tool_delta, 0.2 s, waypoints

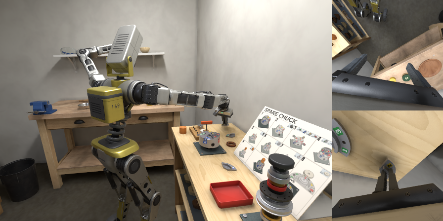R 426 456 1193, 26 93 27, -73 0 69, 7. L -319 98 1386, 0 100 0, -78 0 62, 110. Base. Camera 509, -1 28 96, 100 3 0

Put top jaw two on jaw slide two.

R483499449504500510493 L500500500 B500500500
